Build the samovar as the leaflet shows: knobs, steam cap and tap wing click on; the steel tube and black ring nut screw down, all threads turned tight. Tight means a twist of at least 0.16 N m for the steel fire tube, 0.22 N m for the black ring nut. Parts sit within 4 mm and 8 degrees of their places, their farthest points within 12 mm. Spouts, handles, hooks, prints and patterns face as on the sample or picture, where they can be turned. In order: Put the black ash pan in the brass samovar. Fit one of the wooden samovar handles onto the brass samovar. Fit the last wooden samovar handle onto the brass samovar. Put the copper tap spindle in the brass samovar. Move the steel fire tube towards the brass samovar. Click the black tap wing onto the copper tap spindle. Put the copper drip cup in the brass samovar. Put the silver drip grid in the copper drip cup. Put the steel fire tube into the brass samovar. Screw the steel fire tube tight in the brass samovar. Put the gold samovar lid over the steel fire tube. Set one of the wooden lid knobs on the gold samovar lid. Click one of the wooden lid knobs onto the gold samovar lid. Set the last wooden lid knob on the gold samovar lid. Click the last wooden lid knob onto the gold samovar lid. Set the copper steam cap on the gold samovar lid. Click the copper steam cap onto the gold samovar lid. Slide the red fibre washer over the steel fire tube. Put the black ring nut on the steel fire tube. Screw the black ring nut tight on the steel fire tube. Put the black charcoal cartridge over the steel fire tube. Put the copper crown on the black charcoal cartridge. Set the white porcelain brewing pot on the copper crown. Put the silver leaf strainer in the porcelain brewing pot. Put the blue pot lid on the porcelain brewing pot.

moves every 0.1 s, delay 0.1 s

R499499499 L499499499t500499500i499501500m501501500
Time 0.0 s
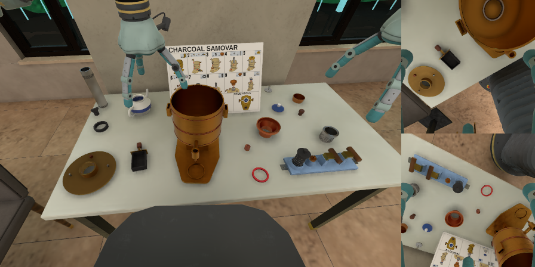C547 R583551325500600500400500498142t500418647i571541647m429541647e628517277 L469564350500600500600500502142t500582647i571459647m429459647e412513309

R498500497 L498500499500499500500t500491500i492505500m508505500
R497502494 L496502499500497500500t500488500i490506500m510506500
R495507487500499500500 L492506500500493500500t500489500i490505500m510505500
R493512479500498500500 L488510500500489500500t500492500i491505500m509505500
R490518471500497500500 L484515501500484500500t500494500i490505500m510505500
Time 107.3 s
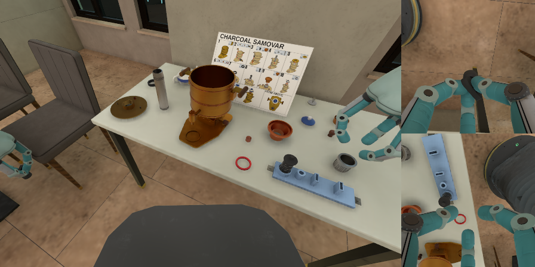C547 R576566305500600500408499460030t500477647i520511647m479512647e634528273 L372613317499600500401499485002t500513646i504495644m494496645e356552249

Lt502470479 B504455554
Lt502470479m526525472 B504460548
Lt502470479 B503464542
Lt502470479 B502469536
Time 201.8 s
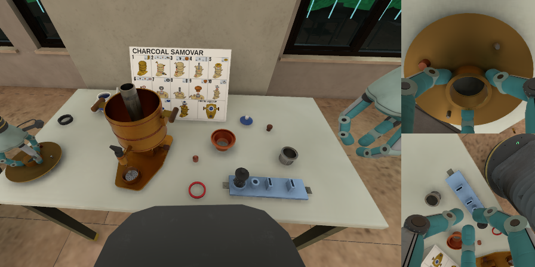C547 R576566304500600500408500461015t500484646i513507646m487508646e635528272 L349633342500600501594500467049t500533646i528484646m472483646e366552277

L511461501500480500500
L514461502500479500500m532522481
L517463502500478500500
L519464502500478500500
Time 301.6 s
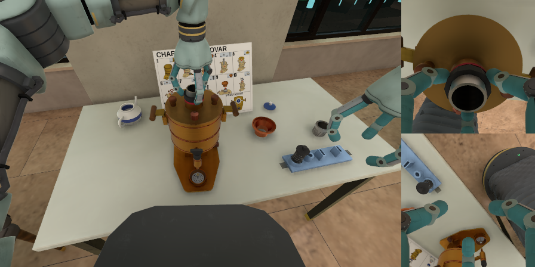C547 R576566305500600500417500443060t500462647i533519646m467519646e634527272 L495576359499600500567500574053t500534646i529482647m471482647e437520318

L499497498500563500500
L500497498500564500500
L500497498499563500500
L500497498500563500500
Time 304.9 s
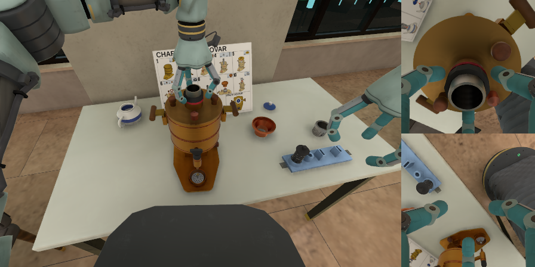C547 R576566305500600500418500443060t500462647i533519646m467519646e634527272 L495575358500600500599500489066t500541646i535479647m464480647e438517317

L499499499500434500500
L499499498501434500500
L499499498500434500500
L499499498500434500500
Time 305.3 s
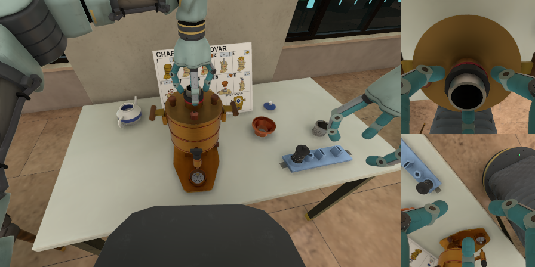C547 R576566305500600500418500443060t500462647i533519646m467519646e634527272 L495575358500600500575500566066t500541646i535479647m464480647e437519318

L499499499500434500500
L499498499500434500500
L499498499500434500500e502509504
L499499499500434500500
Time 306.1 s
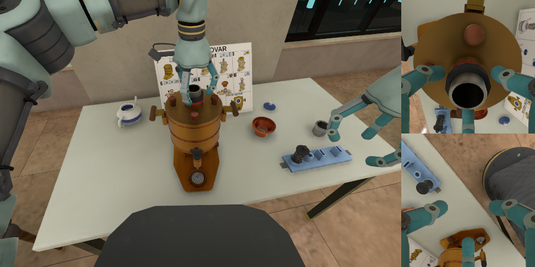C547 R576566305500600500417500443060t500462647i533519646m467519646e634527272 L495575359500600500427500569066t500541646i535479647m464480647e437524320

L499499499500448500500t500495500i496503500m505503500
L499499499500465500500t500495500i496503500m505503500
L499499499500489500500t500500501i496503500m505503500
L499499498500511500500t500501500i495503500m505503500
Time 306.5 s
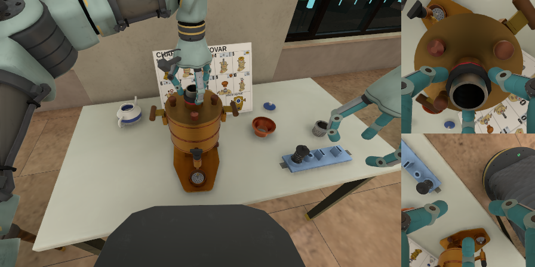C547 R576566305500600500417500443060t500462647i533519646m467519646e634527272 L495575359500600500401500516057t500537647i532482647m469482647e436526320

L499498498500534500500m501500500
L499499498500549500500t500490497i490506497m511505496
L499499499500558500500t500481495i480511492m521511491
L499499499500561500500t500476492i472516486m529516486e503497499
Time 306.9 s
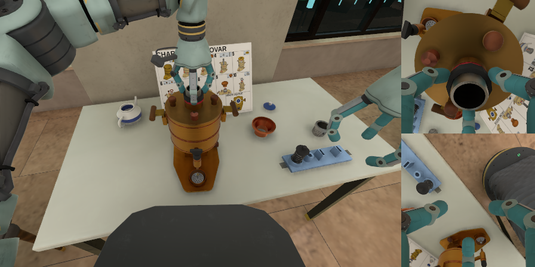C547 R576566305500600500417500443060t500462647i533519646m467519646e634527272 L495575358500600500412500547054t500537647i529483647m470484647e436525320

L499498499500561500500m528516486
L499498499500561500500
L499498499500561500500
L499498499500562499500
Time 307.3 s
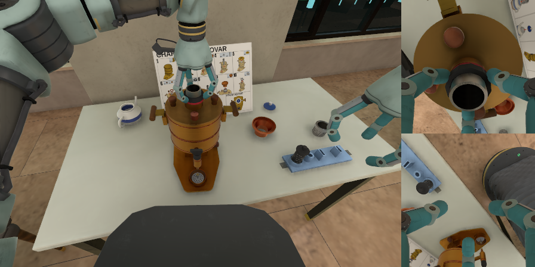C547 R576566305500600500418500443060t500462647i533519646m467519646e634527272 L495576358499600500469500595051t500535646i529483646m471484646e437523319

L499498499500562499500
L499498499500561499500
L500497499500561500500
L500497499500561500500
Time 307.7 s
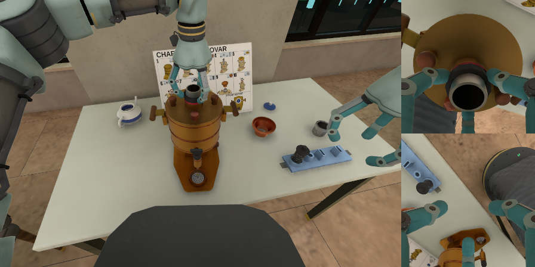C547 R576566305500600500418500443060t500462647i533519646m467519646e634527272 L495576358500600500553500585051t500534646i529483646m471483646e437521319

L500497499500561500500
L500497499500561499500
L500497499500562499500
L500497499500562500500
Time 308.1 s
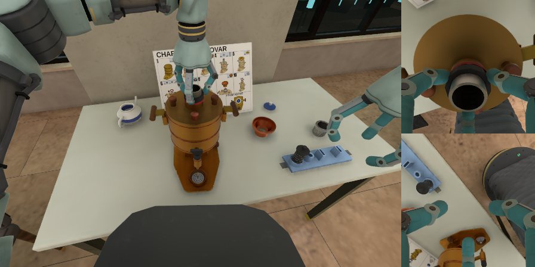C547 R576566305500600500417500443060t500462647i533519646m467519646e634527272 L495576358500600500597500525051t500534646i528482646m471484646e438518318

L500497499500562500500
L500497498500561500500i474518486m529514486
L500497498500562500500
L500497497500559500500i477520487m531512486
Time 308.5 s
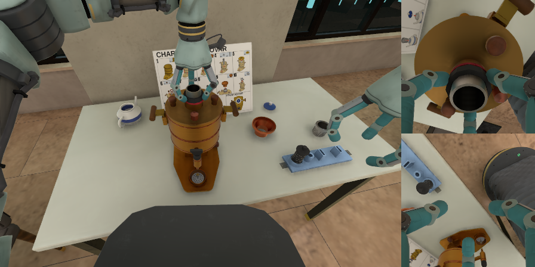C547 R576566305500600500417500443060t500462647i533519646m467519646e634527272 L495576359500600500587500451052t500534646i526480646m468485647e438517317

L499497497500541500500
L499497498500521500500i480524487m534508486
Li483529488m536503486
Li484531487m536501486
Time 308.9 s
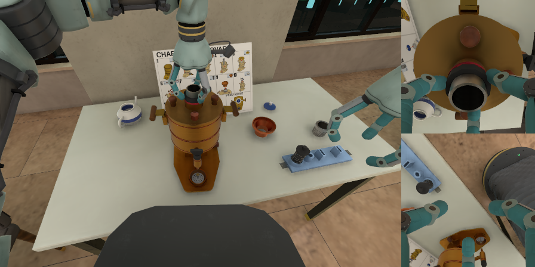C547 R576566305500600500418500443060t500462647i533519646m467519646e634527272 L495576358500600500558500418052t500533646i523475646m467491646e438516317

Li484532487m536500486
Rt500504500i497498500m503498500 Lt500485495i485524491m529503490
R500503503t500512500i490494500m510494500 Lt500494498i495507498m508504498
R502508508500499500500t500512500i490494500 L501496498t500500499i500499500m497502500
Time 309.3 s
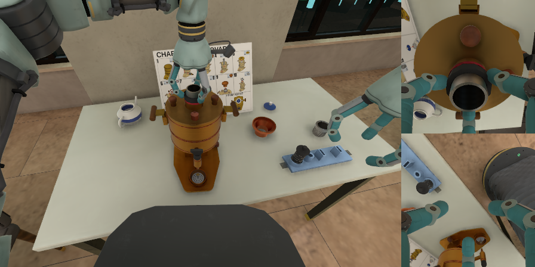C547 R576566305500600500418500443056t500464647i532518646m468519646e634527272 L495576359499600500557500418051t500535646i523476646m471485646e439516317

R505517518t500508500i490494500m510494500 L501494498t500501500i502498500m496502500
R508525527500499500500t500505500i496498500m504498500 L500491498t500502500i503499500m496502500
R511534536500498500500i497498500m504498500 L499487498t500504500i504499500m496502499
R512539542t500504499i496498499m503498499 L498482498i508501500m496497499
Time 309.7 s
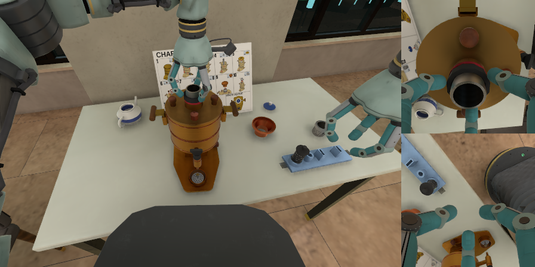C547 R577572311500600500418500443034t500475647i522512647m478513646e634529274 L495574359499600500556500417057t500536646i525473646m465486647e439515316

R513542545501498500500t500501500i498499500m502499500 L497478497t500503500i508504500m499494500
R513543545501498500500 L494476496500499499500i507505501
R513544543501498500500 L490478492t500501501m501496501
R511544540501498500500 L486481489500498500500i502502500m501498500
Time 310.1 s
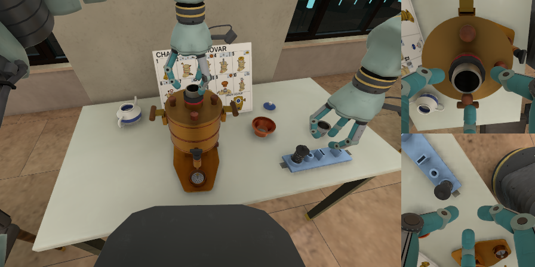C547 R582587327500600499420499441029t500478647i519511646m480512646e633536279 L495567358500600500556500417065t500540646i533477646m463482646e439511314

R509540534 L481486485500498500500e481495495
R507535525501499499500 L477490482500497500500i501501500m501499500
R504525515 L473494479500497500500
R501515507501499500500 L470496476500497500500
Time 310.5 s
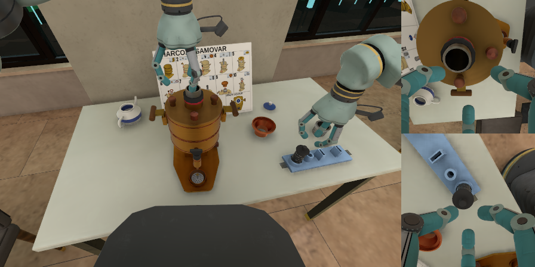C547 R586604341500600499421499439029t500477647i520511646m480512646e630542285 L488562353500600500559500419066t500541647i535479646m464480646e431508312

R500506502 L465498472500496500500
L461498469500496500500
L456499466500495500500
L453500464499495500500
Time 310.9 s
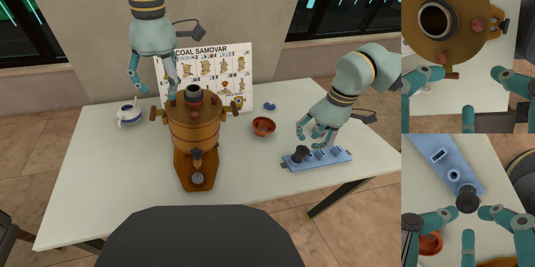C547 R587607342499600500421499438029t500477647i520511646m480512646e630544286 L475561343500600501562501422066t500541647i536479647m464479647e417507307

L451502462499495500500
L451502461499495500500
L450502461500495500500
R499498499 L450502461499495500500
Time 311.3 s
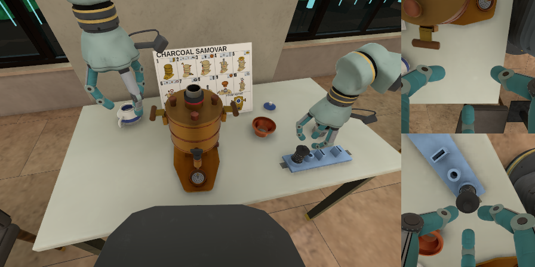C547 R587607342499600500421499438029t500477647i520511646m480512646e630544286 L458562329500600500567500426066t500541647i536479647m464479647e398508297

L450503461499495500500
L451504461499494501500
L451504462500494501500
L452503463500495501500
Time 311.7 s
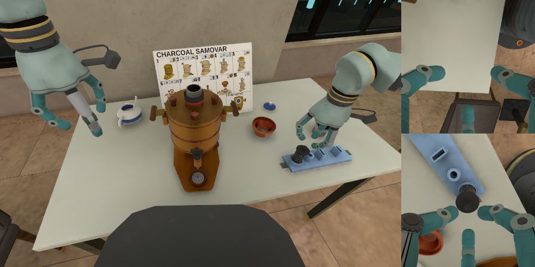C547 R587607342499600500421500438029t500477647i520511646m480512646e630544286 L440564316500600500572500431066t500541647i536479647m465479647e381512283

L456503465500496500500
L462502469499496500500
L472501478
L482500486499498501500
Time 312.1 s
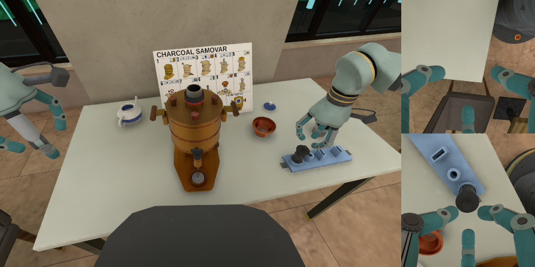C547 R587607343500600500421500438029t500477647i520511646m480512646e630544287 L425565304500600500576500435066t500541647i536479647m465479647e368520267

L491500493
hold
L500499498
hold
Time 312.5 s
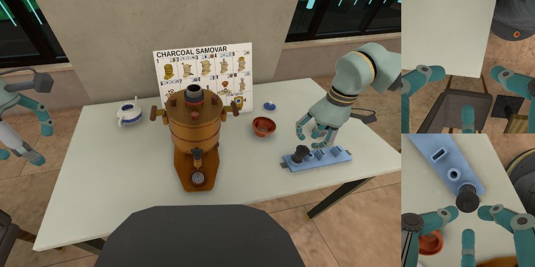C547 R587607343500600500421500438029t500477647i520511646m480512646e630544287 L421565301500600500577500436066t500541647i536479647m465479647e365522262

hold
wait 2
L500500500
hold
hold
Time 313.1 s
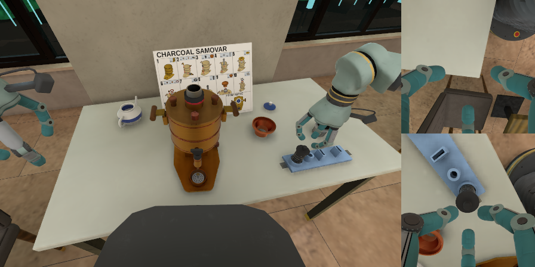C547 R587607343500600500421500438029t500477647i520511646m480512646e630544287 L421566301500600500577500436066t500541647i536479647m465479647e365522263

hold
R500503499
R500508499
R500515499 L501499499
R500520499e497506505
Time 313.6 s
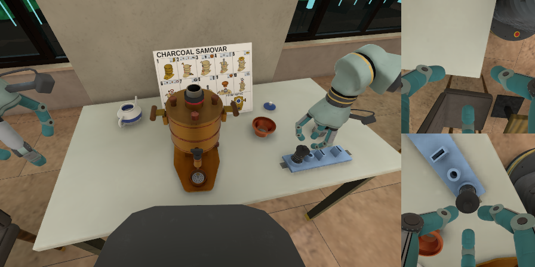C547 R587608343500600500421500438029t500477647i520511646m480512646e630545287 L421566301500600500577500436066t500541647i536479647m465479647e365522263

R500521500
R500519499t500505500i497498500m503498500
R500514499i496498500m504498500
R500508499t500505500i496498500m504497500
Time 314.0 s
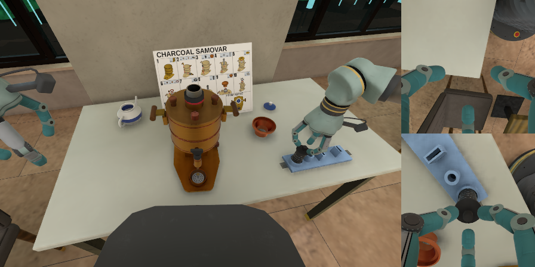C547 R587616343500600500421500438028t500478647i519511647m481511646e630547287 L422566301500600500577500436066t500541647i536479647m465479647e365522263

R500503499t500505500i496498500m504497500
Rt500505500i496498500m504497500
R500500499500500499500t500505500i496497500m504498500
Rt500505500i496497500m504498500
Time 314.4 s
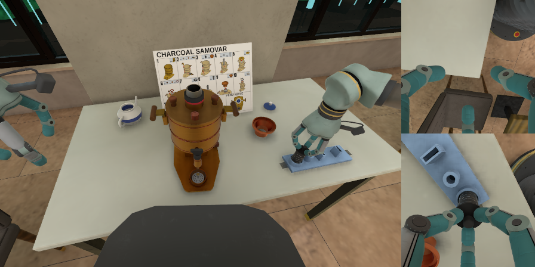C547 R587618343500600500421500438016t500485647i514508647m486508647e630548288 L422566301500600500577500436066t500541647i536479647m465479647e365522263

Rt500505500i496497500m504498500
Rt500502499i497498499m503498499
R500498498t500507496i491495495m509495495
R500495498t500512493i485491490m514492490 L500499499
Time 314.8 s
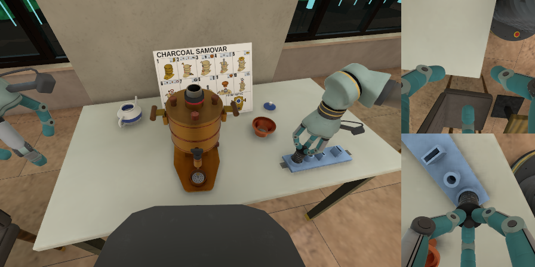C547 R587618343501600500421501438010t500488648i512507648m488507647e630548288 L422566301500600500577500436066t500541647i536479647m465479647e365522263

R500490499t500513492i484491489m516491489
R499484499m515491490
R499481499
R500480499t500512494
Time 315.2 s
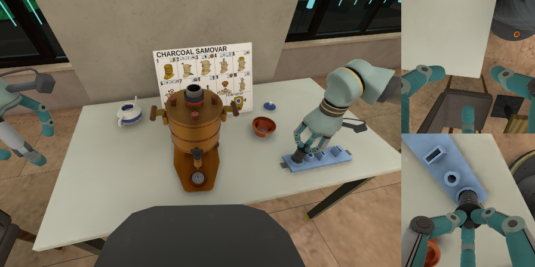C547 R587615343500600500421500438008t500489646i511506646m489506646e630547288 L421566301500600500577500436066t500541647i536479647m465479647e365522263

R500485499m515492491
R500489500
hold
hold
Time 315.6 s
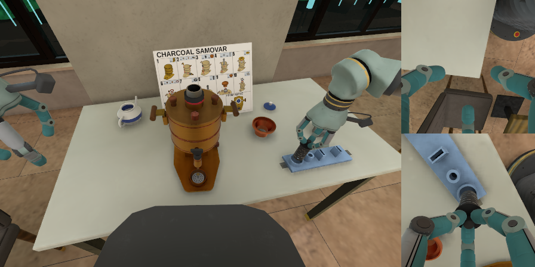C547 R587610343500600500421500438008t500489646i511506646m489506646e630545287 L421566301500600500577500436066t500541647i536479647m465479647e365522263

hold
R498494499
R494488499
R486478501
R477469503
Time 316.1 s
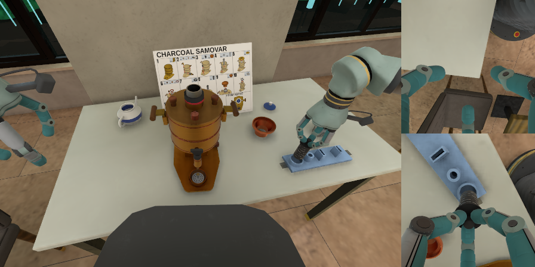C547 R587609343500600500421500438008t500489646i511506646m489506646e629544288 L421566301500600500577500436066t500541647i536479647m465479647e365522263

R468461505
R460457506
R455455506
R453455507
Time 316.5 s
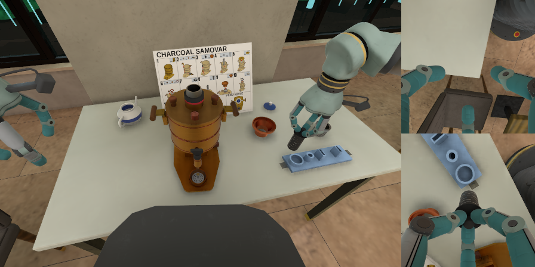C547 R576596345500600500421500438008t500489646i511506646m489506646e624538293 L421566301500600500577500436066t500541647i536479647m465479647e365522263

R452456506
R452457507
R452457506500501501500
R453457507
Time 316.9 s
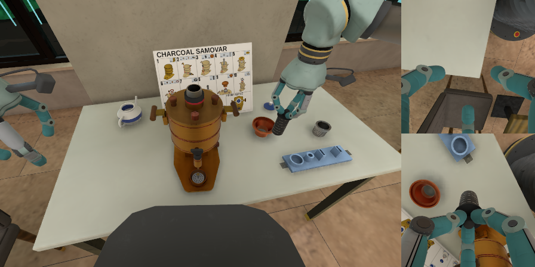C547 R559581347501600500421500438008t500489646i511506646m489506646e612528302 L422566301500600500577500436066t500541647i536479647m465479647e365522263

R453457506501502501500
R452457506501503500500
R452458506501503500500
R451459506500503500500
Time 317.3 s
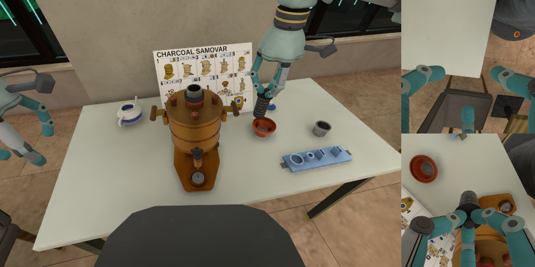C547 R541565350500600501420500440008t500489646i511506646m489506646e597518309 L422566301500600500577500436066t500541647i536479647m465479647e365522263

R450462507500503501500
R449464508
R449468509
R450472509
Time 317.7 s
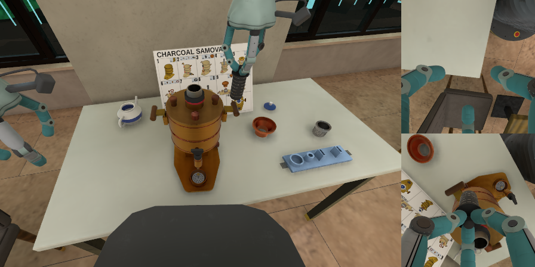C547 R523551353500600500418500443008t500489646i511506646m489506646e578508312 L422566301500600500577500436066t500541647i536479647m465479647e366522263

R451480509
R455488509
R463497508
R473504506
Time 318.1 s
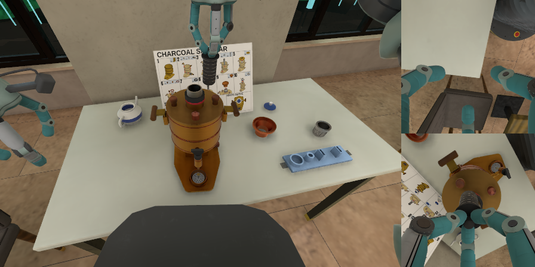C547 R504544357500600500418500443008t500489646i511506646m489506646e557503313 L422566301500600500577500436066t500541647i536479647m465479647e366522263

R485507503
R493506501
R499503499
hold
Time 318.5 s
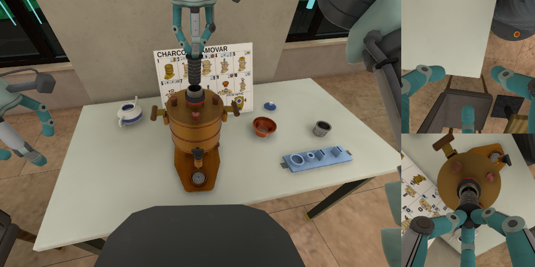C547 R497546359500600500418500443008t500489646i511506646m489506646e548505314 L422566301500600500577500436066t500541647i536479647m465479647e366522263

hold
hold
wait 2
R502499498
hold
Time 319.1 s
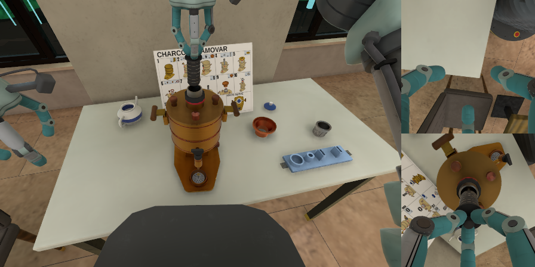C547 R496546359500600500418500443008t500489646i511506646m489506646e548506314 L422566301500600500577500436066t500541647i536479647m465479647e366522263

R502499498
R502499498
hold
hold
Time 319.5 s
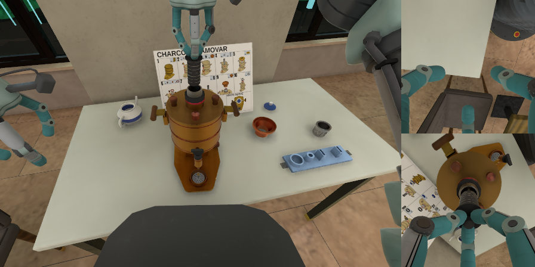C547 R496546359500600500418500443008t500489646i511506646m489506646e549506314 L422566301500600500577500436066t500541647i536479647m465479647e366522263

R501500498
R501501498500501499500
R501504498
R501507499500500498500
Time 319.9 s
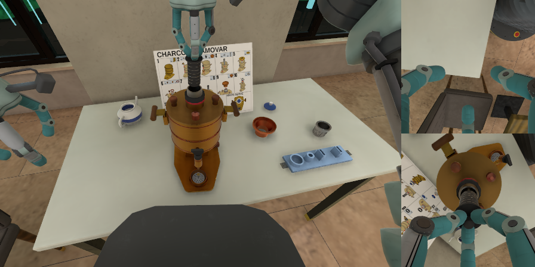C547 R496547359500600500417500444008t500489646i511506646m489506646e549506314 L422566301500600500577500436066t500541647i536479647m465479647e366522263

R500509499
R501509499500500499500
R501507498
R502505498
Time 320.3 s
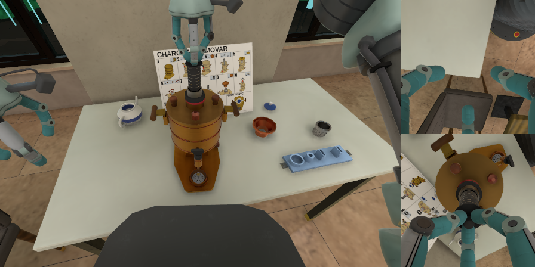C547 R496550359502600500417502444008t500489646i511506646m489506646e549507315 L422566301500600500577500436066t500541647i536479647m465479647e366522263

R501502498
hold
hold
R501502498
R501507499
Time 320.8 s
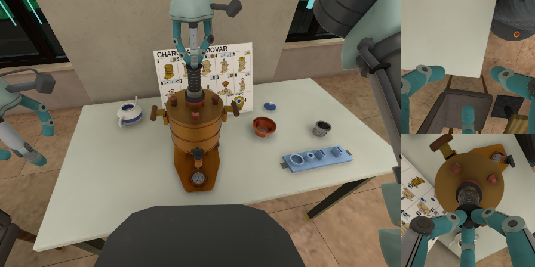C547 R496552359502600500417502444008t500489646i511506646m489506646e549508315 L422566301500600500577500436066t500541647i536479647m465479647e366522263

R502515499
R502521499m516493491
R502526498
R501526498
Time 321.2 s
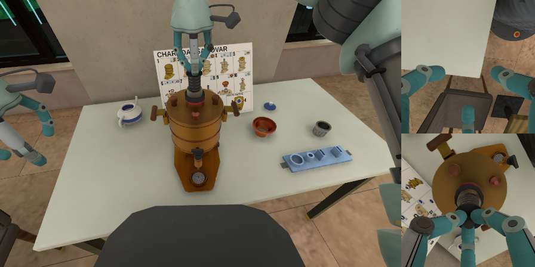C547 R496558359502600500417502444008t500489646i511506646m489506646e551511317 L422566301500600500577500436066t500541647i536479647m465479647e366522263

R501523498
R501519499
R501512499
R501507498
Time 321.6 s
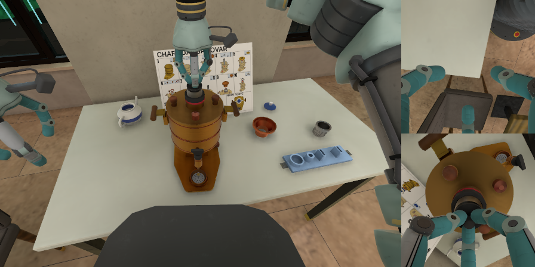C547 R496566359502600500417502444008t500489646i511506646m489507646e554516320 L422566301500600500577500436066t500541647i536479647m465479647e366522263

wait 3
Rt500506497i492496496m508496496
Rt500500499i499500500m501500500
Rt500498500i501501500m499501500
Rt500497500i502501500m498501500
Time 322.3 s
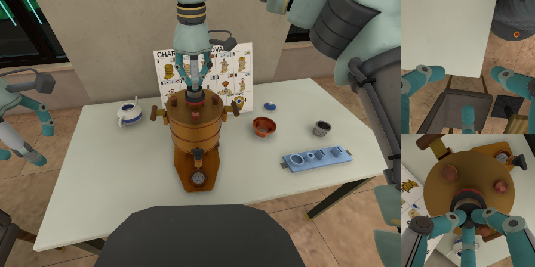C547 R496567358502600500417502444010t500488646i512507646m488507646e554518320 L422566301500600500577500436066t500541647i536479647m465479647e366522263

Rt500497500i503502500m497502500
Rt500493500i506504500m494504500
Ri507504500m493504500
R501499499t500494501i507504501m493504501
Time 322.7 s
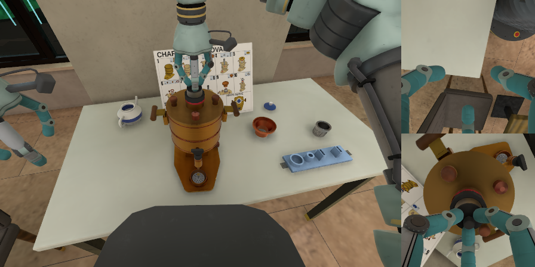C547 R496568358502600500417502444019t500483646i515509646m485509646e554518320 L422566301500600500577500436066t500541647i536479647m465479647e366522263

Rt500496501i506503501m494503501
Rt500498500m495502501
R501497499t500500499m496502501
R501494499t500501500i500500501
